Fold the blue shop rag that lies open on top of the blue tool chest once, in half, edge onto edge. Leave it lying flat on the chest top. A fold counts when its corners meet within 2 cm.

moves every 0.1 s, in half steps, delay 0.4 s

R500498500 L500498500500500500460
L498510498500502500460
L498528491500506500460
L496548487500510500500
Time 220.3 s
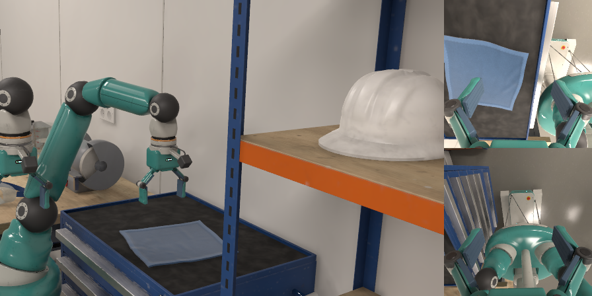C514 R402605527500600500419500441096e336569545 L467619598500600500419500441096e409563640

L497566485500512500460
L497574485500512500460
L498572489500514500471
L497562493500512500500
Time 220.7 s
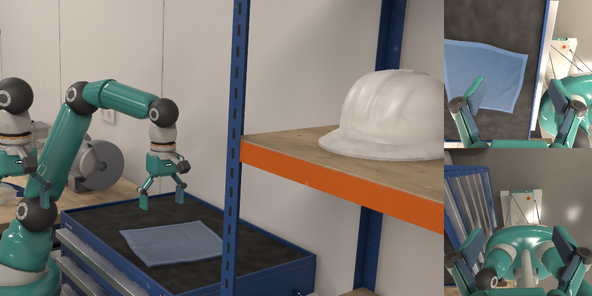C514 R402605527500600500419500441096e336569545 L467624597500600500417500444083e409563640

L498548498500510500500
L500528500500506500500
L500510500
hold
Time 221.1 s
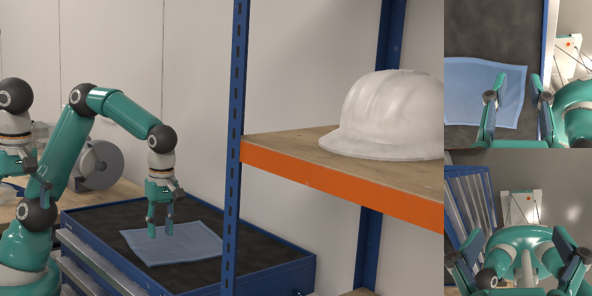C514 R402605527500600500419500441096e336569545 L467640594500600500412500452034e412564638

hold
hold
hold
hold
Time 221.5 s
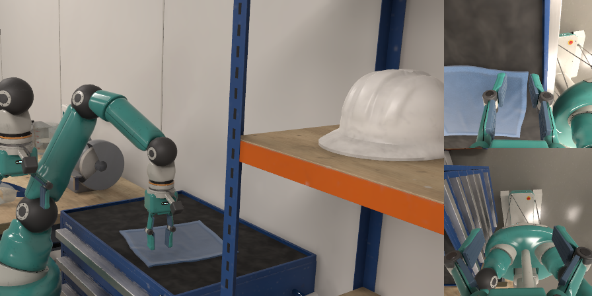C514 R402605527500600500419500441096e336569545 L467645594499600500411500455034e414565637

L500496502
hold
L500496502
hold
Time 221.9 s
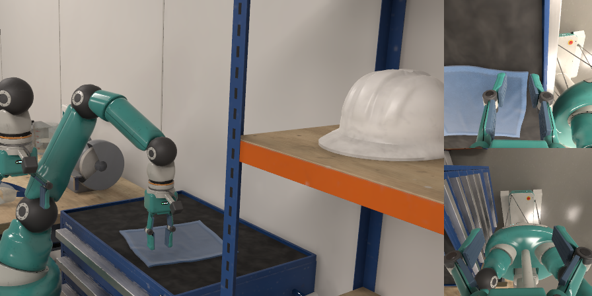C514 R402605527500600500419500441096e336569545 L467645594500600500411500455034e414565637

hold
L494514511
L488530520498502500500
L487544524
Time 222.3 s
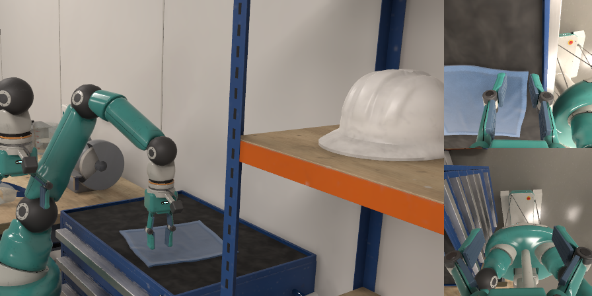C514 R402605527500600500419500441096e336569545 L467645594500600500411500455034e414565637

L489550522
L493548515500500498500
L495538507
L495524503
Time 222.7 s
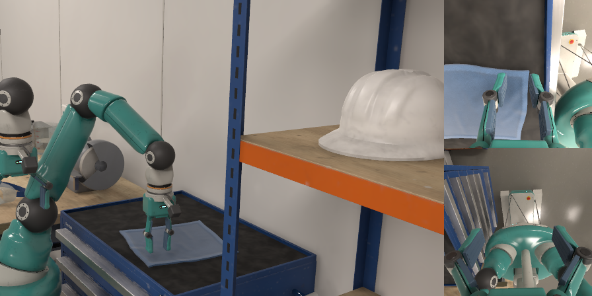C514 R402605527500600500419500441096e336569545 L465649596500600500410500456034e413565638

L498512502
L500508502
hold
hold
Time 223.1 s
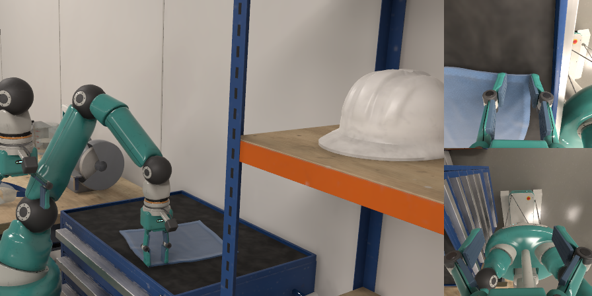C514 R402605527500600500419500441096e336569545 L464659599501600500410500456034e414565638

hold
L500506502500500502490
L501504504500500502490
L505502505500500500490
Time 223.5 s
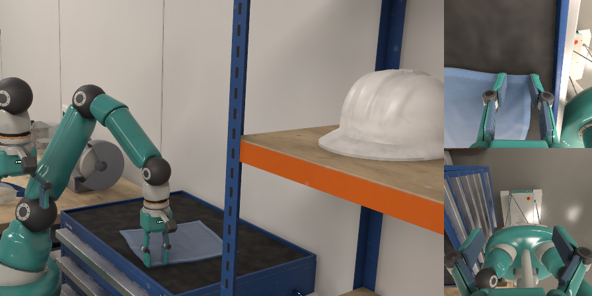C514 R401605527500600500419500441096e336569545 L464659599501600499410501456034e414565638

L505502505502500500490
L504502503502500502490
L506502503500500502490
L506502503500500500491
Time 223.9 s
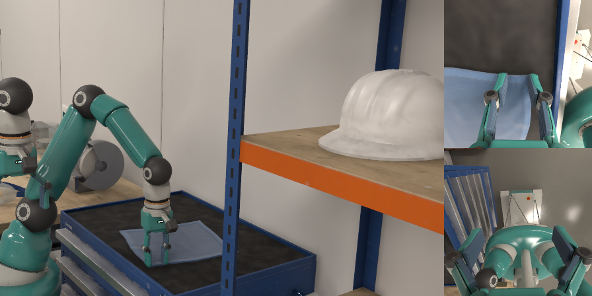C514 R402605527500600500419500441096e336569545 L464659599501600499410500456027e414565638

L506500503500500500494
L504500503500500500495
hold
L502500502
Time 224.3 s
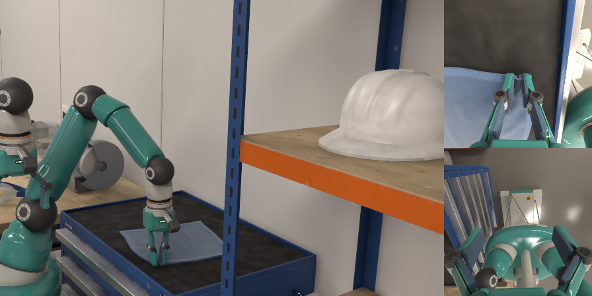C514 R402605527500600500419500441096e336569545 L465659600500600500410500456012e415566638

hold
R500498502
hold
hold
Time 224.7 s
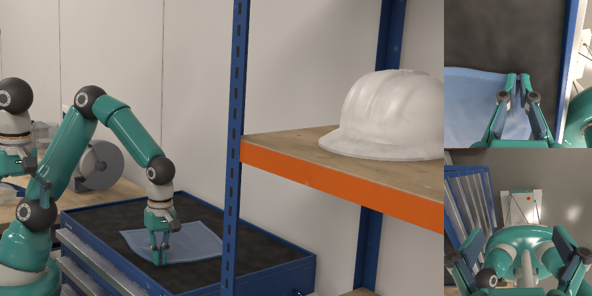C514 R402605527500600500419500441096e336569545 L466659600500600500410500456006e415566638

L507482504
L517464507
L530448514
L539440518
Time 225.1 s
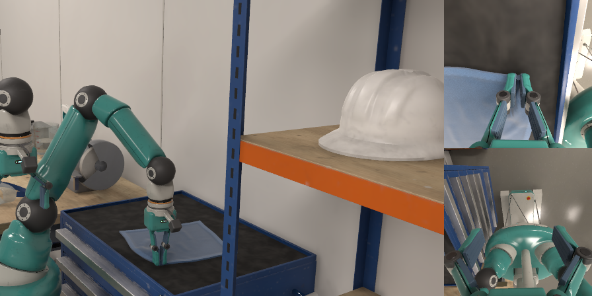C514 R401605527500600500419500441096e336569545 L466659600500600500410500456006e415566638

L547438521
L553440523
L557448523
L557456523
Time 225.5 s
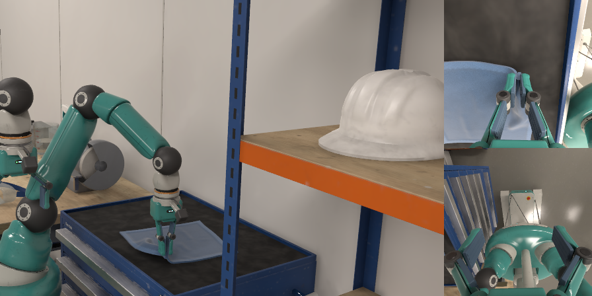C514 R402605527500600500419500441096e336569545 L471651603500600500410500456006e415566639

L553470523
L543482519
L524490511
L507494504
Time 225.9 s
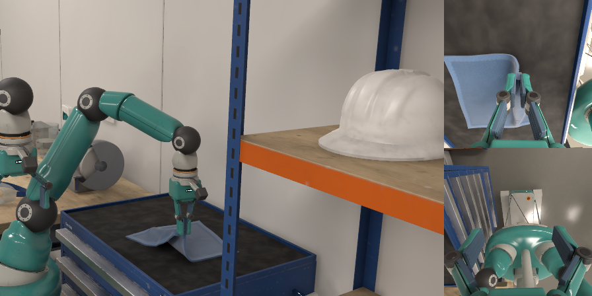C514 R402605527500600500419500441096e336569545 L482640607500600499410500456006e418567638

L500498502
hold
hold
hold
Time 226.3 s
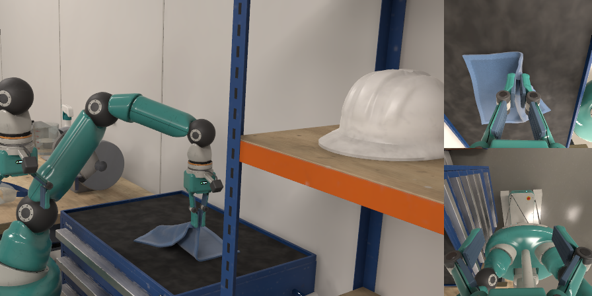C514 R402605528500600500419500441096e335569545 L490636610500600500410500456006e423570636

L515502505
L532510512
L547526519502498502500
L553538521
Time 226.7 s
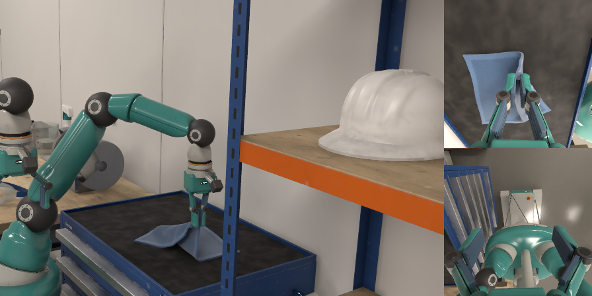C514 R402605528500600500419500441096e336569545 L490636611500600500410500456006e423570636

L551550520
L544554517
L534550515
L524544511
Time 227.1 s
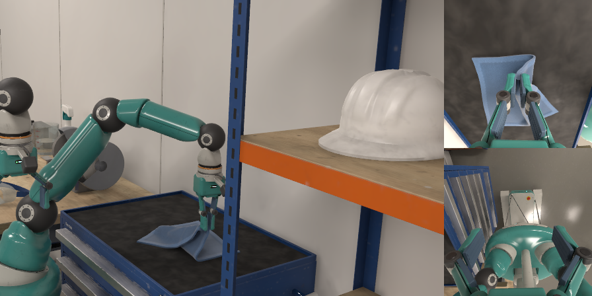C514 R402605528500600500419500441096e336569545 L497640613499600500411499455006e428573635

L517532507
L509522504
L506508503
hold
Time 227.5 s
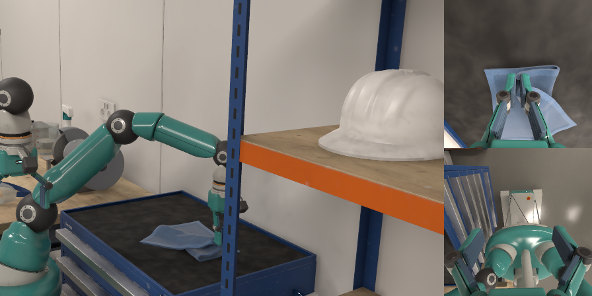C514 R402605528500600500419500441096e335569545 L506652617499600500411499455006e437580633

hold
L498498500
L498498500500500500530
hold
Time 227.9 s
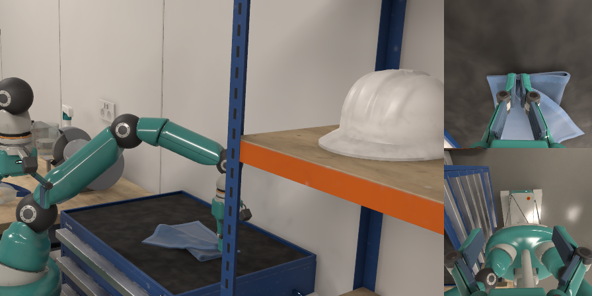C514 R402605527500600500419500441096e336569545 L508656618499600500411500455006e440583633

hold
hold
hold
hold
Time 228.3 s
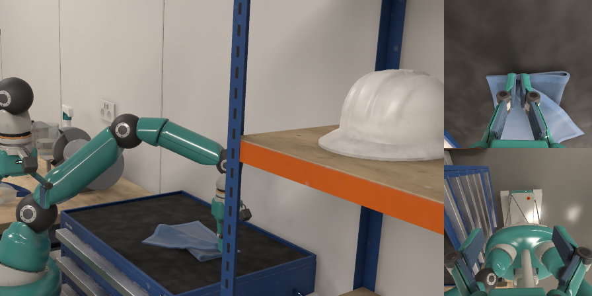C514 R402605527500600500419500441096e336569545 L508656617499600500411499455006e440583633

L498494502
L493474503500500498500
L482452507
L454438515498500498500
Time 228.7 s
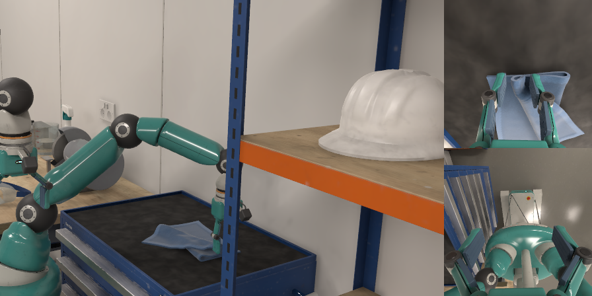C514 R402605527500600500419500441096e336569545 L508656617499600500411500455036e440583633

L428440525
R498496502 L408454531
L400474533
L397490535
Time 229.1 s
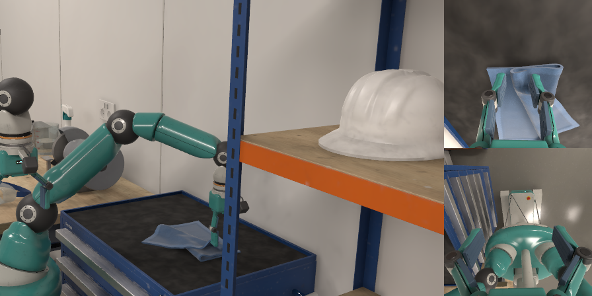C514 R402605527500600500419500441096e336569545 L507652618500600501411500455036e437580634

L397498535
L402506534
L410510531
L428514525
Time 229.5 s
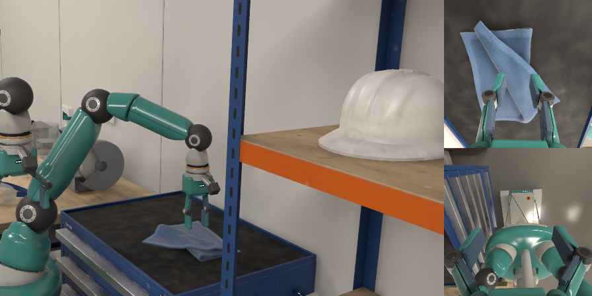C514 R402605527500600500419500441096e336569545 L486642625501600500411501455036e420568641

L447512518
L471506511
hold
hold
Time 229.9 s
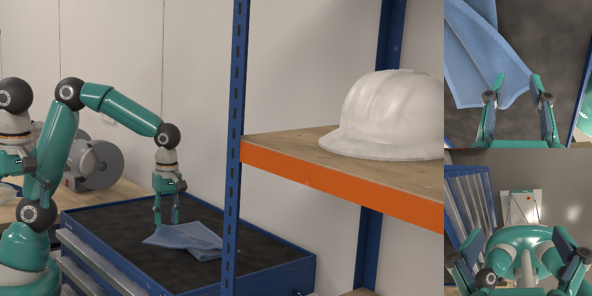C514 R401605528500600500419500441096e336569545 L466644632501600500411501455036e401562646

hold
L500498500
L498500502
L493512507500502500500
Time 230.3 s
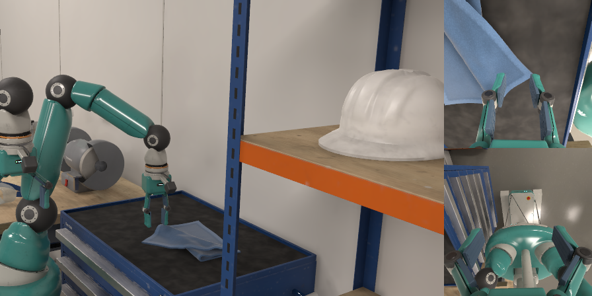C514 R402605528500600500419500441096e336569545 L460646633501600500411501455036e394560646

L486528511
L481540513500502502500
L484544511
L490542508
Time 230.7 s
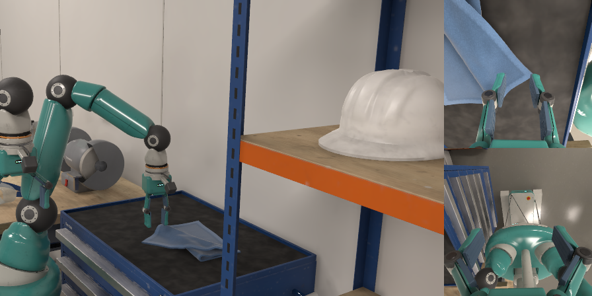C514 R402605528500600500419500441096e336569545 L460646634501600500411501455036e395561646

L495534505
L495520503
L498510502
L500504500
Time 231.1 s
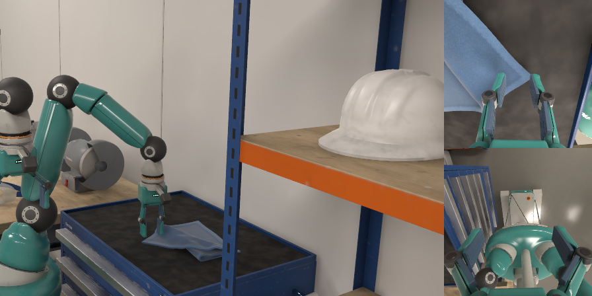C514 R402605528500600500419500441096e336569545 L457655636500600500410500456036e395561646

hold
hold
L500502500500502500490
L502502502500502500490
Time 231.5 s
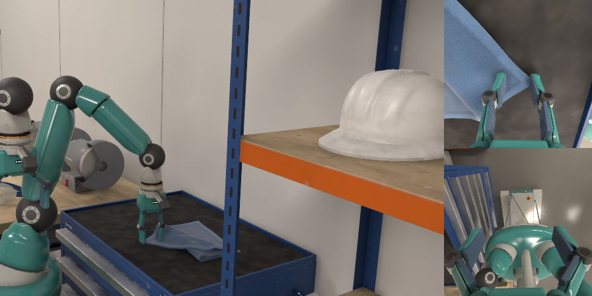C514 R401605527500600500419500441096e336569545 L456659636500600500410500456036e397561646

L506502503500500502490
L506502503500500502490
L506502503500500502490
L506502503500500500490
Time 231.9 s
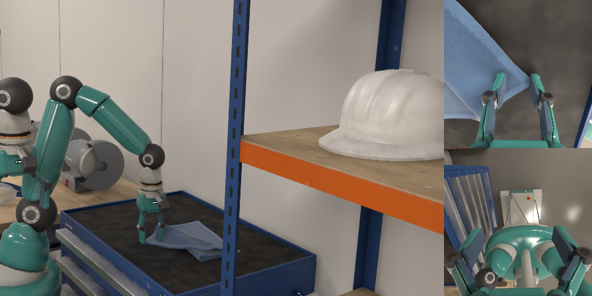C514 R401605527500600500419500441096e336569545 L456659636500600500410500457036e397561646

L506504503500500500490
L506502503500500500492
L504502503500500502492
L502502500500500502495
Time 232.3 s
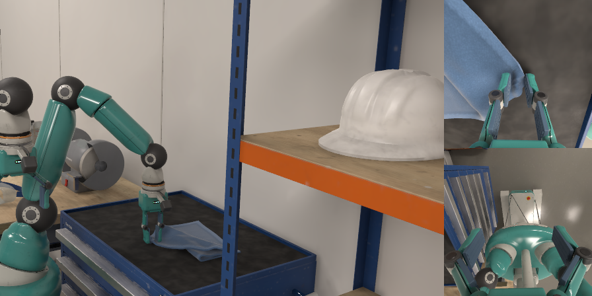C514 R401605527500600500419500441096e336569545 L458659637500600500410500457017e398561645

hold
hold
hold
hold
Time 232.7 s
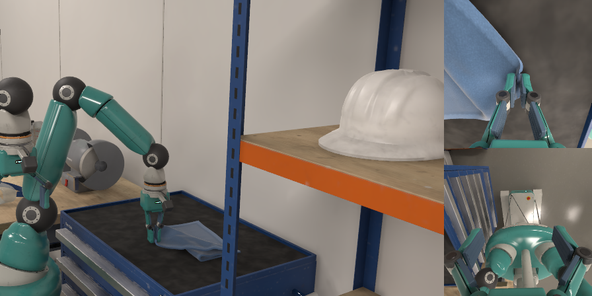C514 R402605527500600500419500441096e336569545 L459659638500600500410500457006e399561645

hold
L505478505500492500500
L510456512500482500500
L522436521500474500500
L535424531500468500500
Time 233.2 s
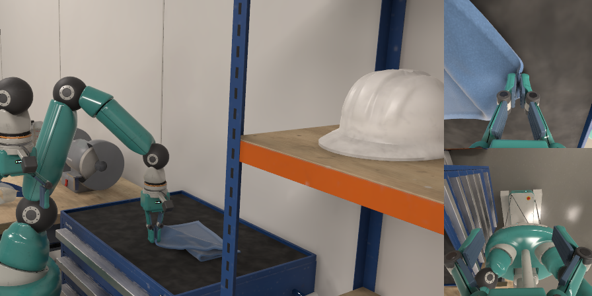C514 R401605528500600500419500441096e336569545 L459659638500600500410500457005e399561645

L549430542500466500500
L559448552500464500500
L561476563500464500500
L557502572500464500500
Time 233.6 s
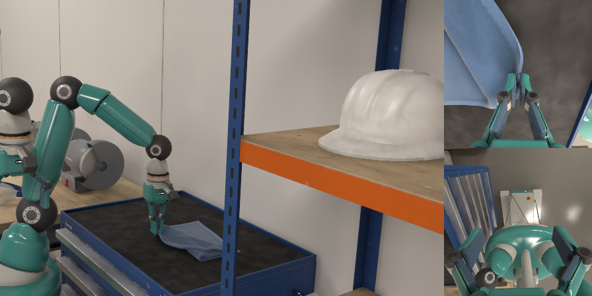C514 R401605527500600500419500441096e336569545 L461651640500600500415500447005e397561645

L548528575500464500490
L537546572502466500500
L528552556502470498500
L522550541502474498500
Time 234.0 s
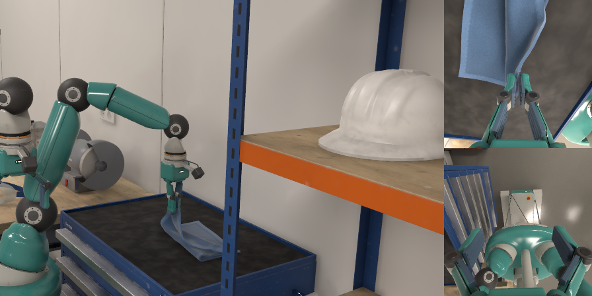C514 R402605527500600500419500441096e336569545 L473641651500600500432499427004e404563645

L515538525500480498500
L509526516500486498500
L504512509
hold
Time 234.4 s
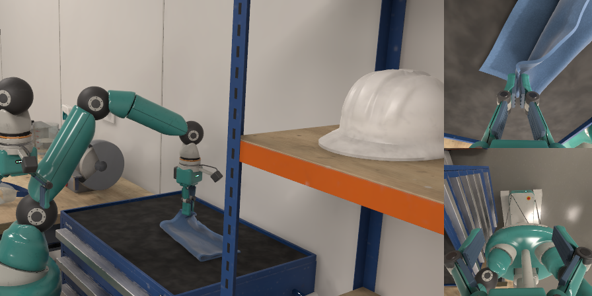C514 R402605528500600500419500441096e336569545 L482649665499600499451499413004e416568648

hold
L498498500
L498498500500500500532
hold
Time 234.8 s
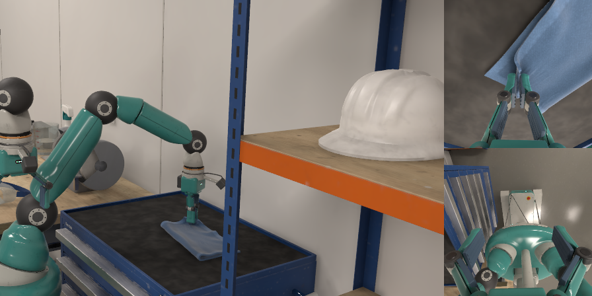C514 R402605528500600500419500441096e336569545 L484656669500600500461500408004e420571650

hold
hold
hold
hold
L500494500
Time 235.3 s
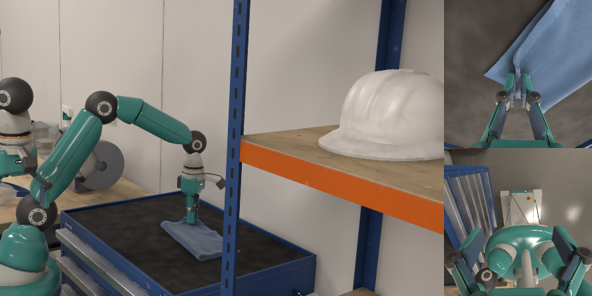C514 R402605528500600500419500441096e336569545 L484656669500600500461500408010e420571650

L498474500
L496448499500500502500
L489420496
L479406492
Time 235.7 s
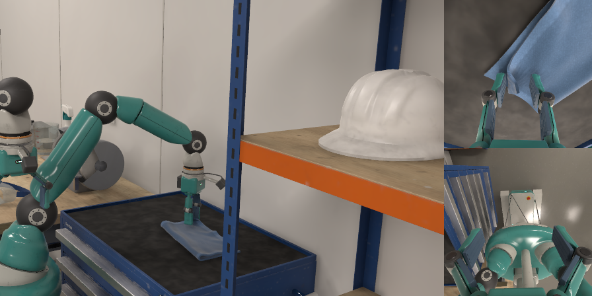C514 R402605528500600500419500441096e336569545 L484656669500600500461500408036e420571650

L468406486
L461416482
L461436482
L466456485
